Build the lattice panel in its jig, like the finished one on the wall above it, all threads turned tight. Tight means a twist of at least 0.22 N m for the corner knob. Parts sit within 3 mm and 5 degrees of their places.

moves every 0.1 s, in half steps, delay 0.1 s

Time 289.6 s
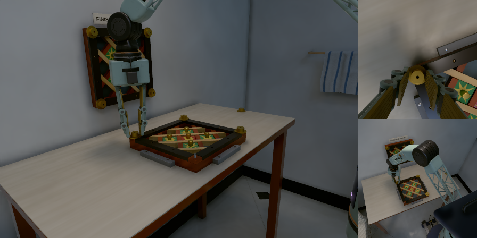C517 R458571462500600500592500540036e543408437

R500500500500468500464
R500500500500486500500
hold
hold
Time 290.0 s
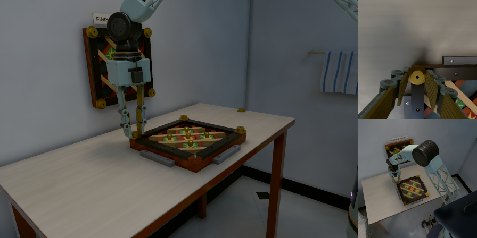C517 R458571462500600500577500564036e543408437

hold
hold
hold
hold
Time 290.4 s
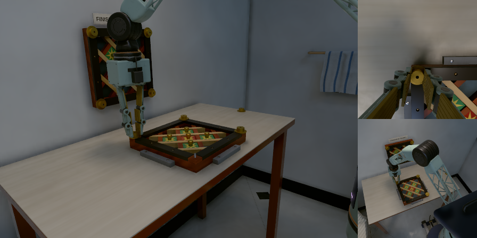C517 R458571462500600500577500564025e543408437

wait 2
R500500500500534500500
R500500500500568500500
R500500500500582500500
R500500500500582500500
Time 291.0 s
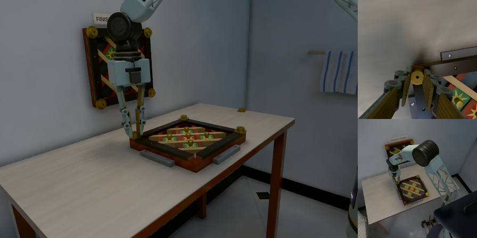C517 R458571462500600500590500544025e543408437

R500500500500582500500
R500500500500582500500
R500500500500584500500
R500500500500584500500
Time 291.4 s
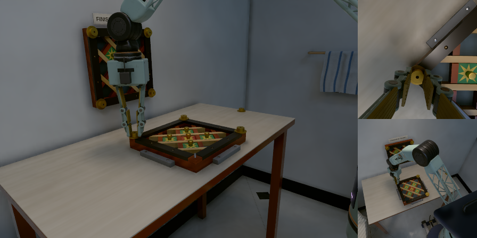C517 R459571462500600500600500493025e543408437

R500500500500582500500
R500500500500582500500
R500500500500584500500
R500500500500584500500
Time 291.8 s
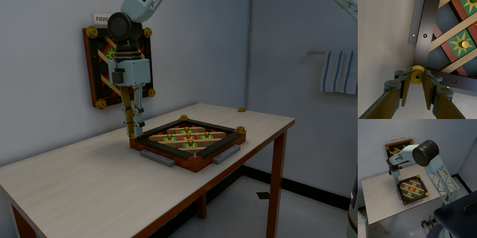C517 R459571462500600500573500432025e543408437

R500500500500582500500
R498500499500582500500
R498500499500582500500
R500500500500582500500
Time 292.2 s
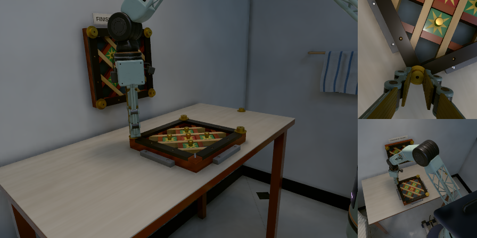C517 R459571462500600500521500402025e543408437

R500500500500584500500
R500500500500584500500
R500500500500584500500
R500500500500582500500
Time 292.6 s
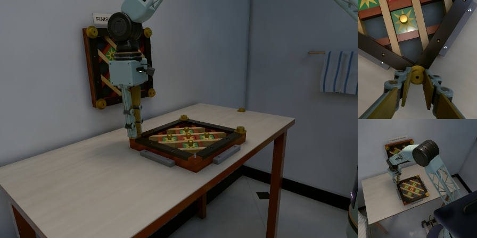C517 R459571462500600500461500408025e543408437

R500500500500582500500
R500500500500582500500
R500500500500582500500
R499500502500584500500
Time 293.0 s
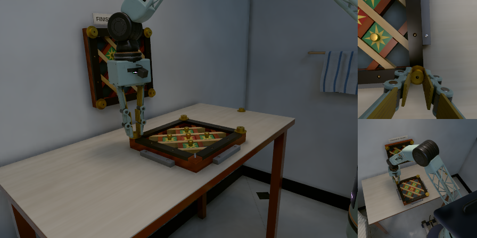C517 R459571462500600500420500440025e543408437

R499500502500584500500
R500500500500582500500
R500500500500582500500
R500500500500582500500
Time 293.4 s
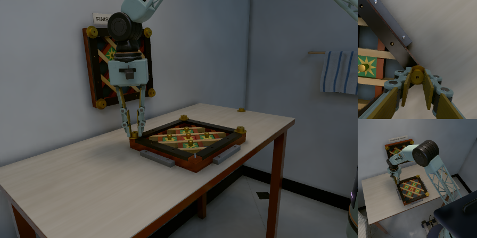C517 R459571462500600500400500504025e543408437

R499500502500584500500
R500500500500584500500
R500500500500582500500
R500500500500582500500
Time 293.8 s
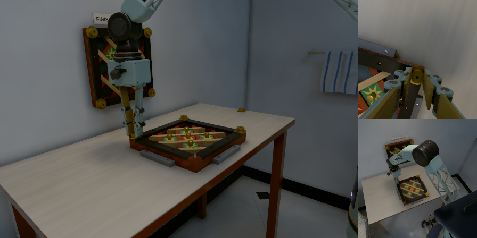C517 R458571462500600500420500561025e543408437

R500500500500584500500
R500500500500584500500
R500500500500582500500
R502500501500570500500
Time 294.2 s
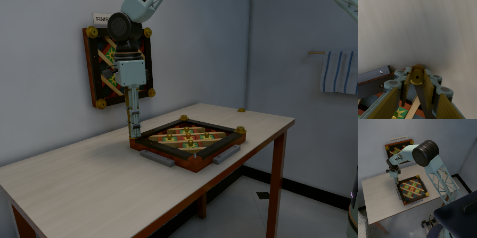C517 R458571462500600500469500595025e543408437

R500500500500552500500
R500500500500530500500
R500500500500512500511
hold
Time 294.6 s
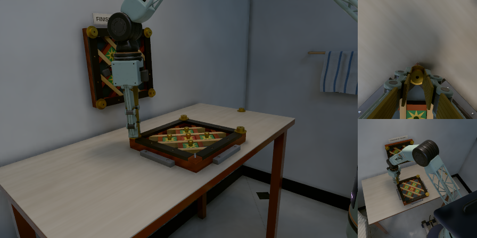C517 R458571462500600500508500600025e543408437

hold
hold
hold
R500500500500488500500
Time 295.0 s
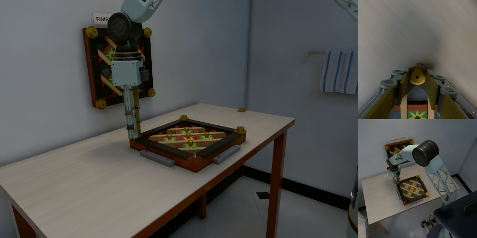C517 R458571462500600500509500600036e543408437

R500500500500472500500
R500500500500448500500
R500500500500428500500
R500500500500416500500
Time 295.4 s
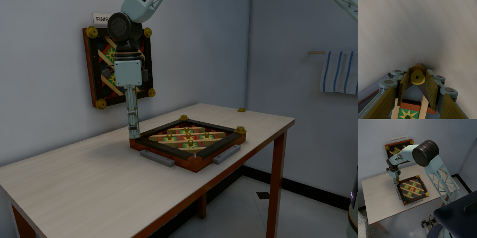C517 R458571462500600500482500598036e543408437

R500500500500414500500
R500500500500414500500
R500500500500416500500
R500500500500416500500
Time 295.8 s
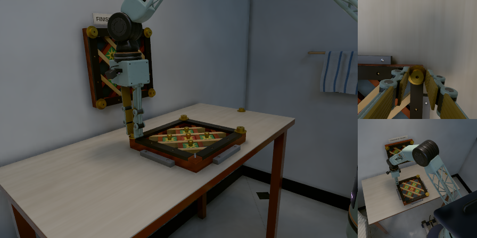C517 R458571462500600500428500569036e543408437

R500500500500414500500
R500500500500414500500
R500500500500416500500
R500500500500416500500
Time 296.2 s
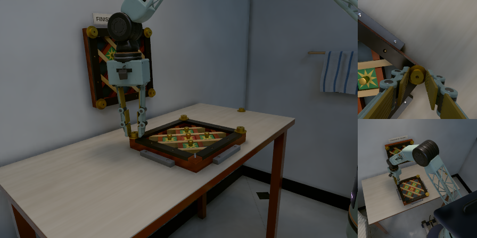C517 R458571462500600500401500514036e543408437

R500500500500414500500
R500500500500414500500
R500500500500416500500
R500500500500416500500
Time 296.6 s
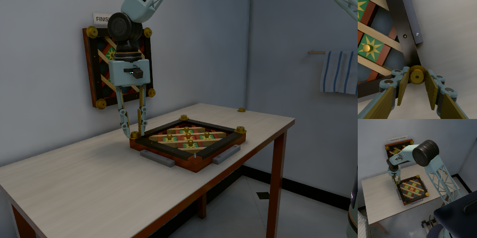C517 R458571462500600500411500454036e543408437

R500500500500414500500
R500500500500414500500
R500500500500416500500
R500500500500416500500
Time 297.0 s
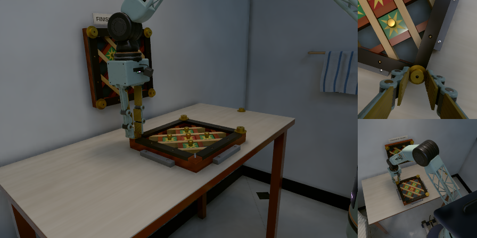C517 R458571462500600500455500411036e543408437

R500500500500416500500
R500500500502414501500
R502500501502414501500
R500500500500416500500
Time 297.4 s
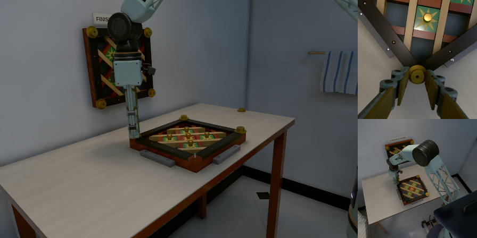C517 R458571462500600500516500401036e543408437

R500500500500416500500
R500500500500414500500
R500500500500414500500
R500500500500416500500
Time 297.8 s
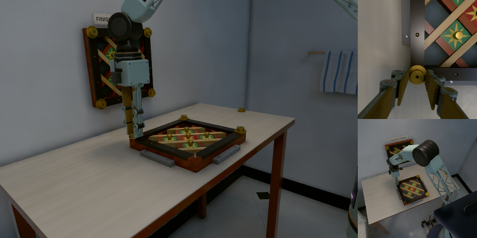C517 R459571462500600500571500429036e543408437

R500500500500416500500
R500500500500414500500
R500500500500416500500
R500500500500416500500
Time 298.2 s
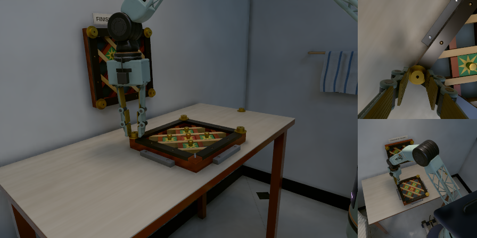C517 R458571462500600500599500484036e543408437

R500500500500416500500
R500502500500414500500
R500500500500422500500
R500498500500440500500
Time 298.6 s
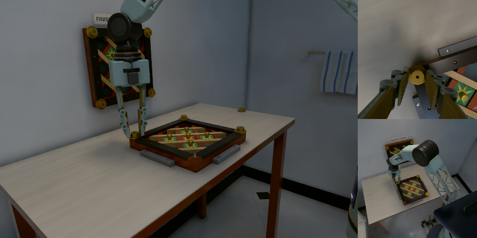C517 R458572462500600500593500537036e543408437

R500500500500462500464
R500500500500482500500
hold
R500500500
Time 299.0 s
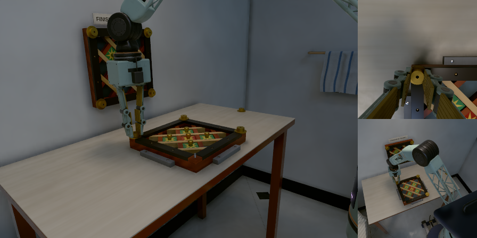C517 R458571462500600500577500564026e543408437

hold
hold
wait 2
R500500500500534500500
R500500500500568500500
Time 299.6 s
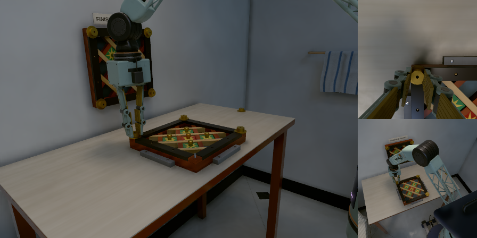C517 R458571462500600500577500564025e543408437

R500500500500582500500
R500500500500582500500
R500500500500584500500
R500500500500584500500
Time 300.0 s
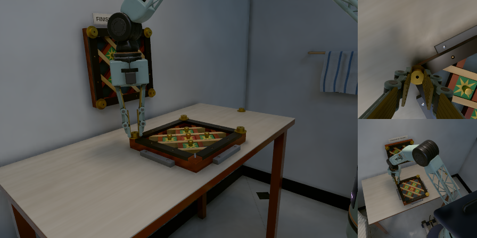C517 R459571462500600500597500523025e543408437

R500500500500584500500
R500500500500582500500
R500500500500582500500
R500500500500582500500
